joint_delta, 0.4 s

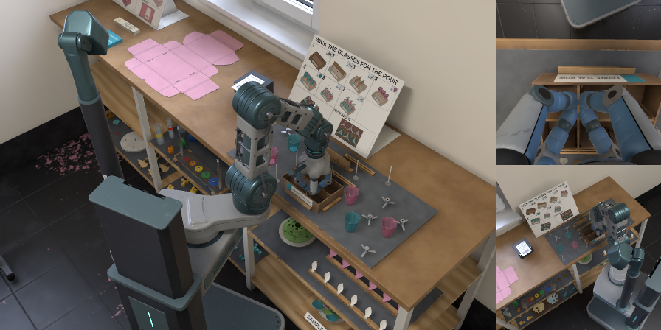R joints 54 -28 -1 140 0 42 -49, 378 -238 61, 0 1 -100, 92 40 0, 3, tips 0 -11 156, 11 0 156, 0 11 156, -11 0 157. Torso joints 540. Base. Camera -783 -666 1385, 62 35 -70, 46 -89 -4

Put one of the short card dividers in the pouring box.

R499501515507500476500497t500515491i475500483m499473482r528500480 B500500500
